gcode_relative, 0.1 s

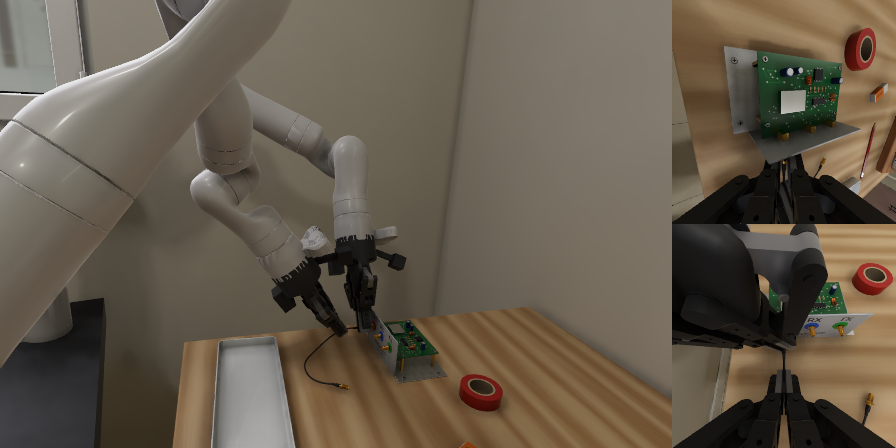R 548 -74 52, 57 -13 -81, -21 -98 0, 1. L 602 -77 53, -9 -49 -86, -16 -85 50, 7. Camera 237 -654 425, 44 85 -28, 89 -45 5

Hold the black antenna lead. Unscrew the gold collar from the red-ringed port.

T1 G91 G1 X0.0 Y0.1 Z0.0 A0.0 B0.0 C0.0 S0.5
T2 G91 G1 X0.2 Y1.4 Z-1.0 A-5.9 B0.6 C0.0 S0.0
